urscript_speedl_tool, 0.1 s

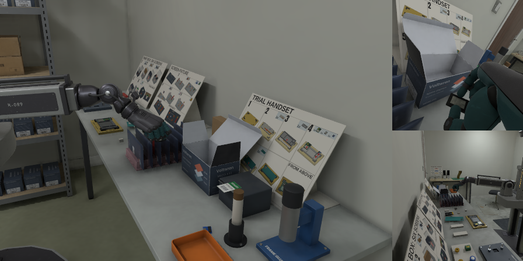R -114 413 1005, 31 94 16, 85 -20 -49, 2, tips 18 31 104, 19 62 104, 7 33 76, -8 29 69, -17 31 61. Base. Camera 1345, 1 35 94, 100 -2 0

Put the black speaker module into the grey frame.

speedl(in_tool([0.180, -0.224, 0.001, 0.35, -0.23, 0.29]), a=5)
rq_move(255)
set_thumb([0.000, 0.000, 0.000])
set_index([0.000, 0.000, 0.000])
set_middle([0.000, 0.000, 0.000])
set_ring([0.000, 0.000, 0.000])
set_little([0.000, 0.000, 0.000])
set_base([0.000, 0.000, 0.00])
